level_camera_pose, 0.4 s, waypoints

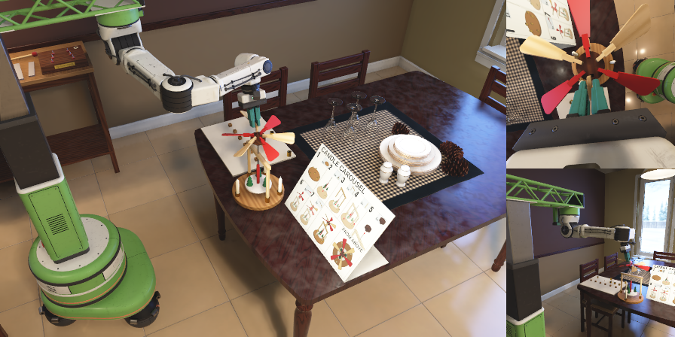R 6 936 1358, 11 96 -25, -90 0 -43, 11. Base. Camera 1264, 0 65 76, 100 0 0
R502734589511596475410500457011 B500500500

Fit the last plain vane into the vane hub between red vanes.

R501736589511596475410500457000
